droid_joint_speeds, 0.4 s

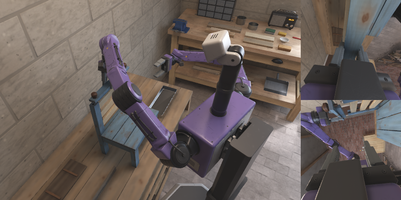R joints 94 58 80 90 26 -76 15, 528 -124 410, -9 100 0, 0 0 -100, 66. L joints 136 12 46 59 1 -133 7, 561 191 465, -11 26 -96, -94 -35 1, 35. Torso joints 781. Base. Camera -212 657 1196, 51 -51 -69, -70 -71 0

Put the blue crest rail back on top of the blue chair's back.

[0.00, 0.00, 0.00, 0.00, 0.00, 0.00, 0.00, 0.30, -0.07, -0.03, -0.02, -0.11, -0.03, 0.01, -0.06, 0.73, 0.000, 0.000, 0.000, 0.000]
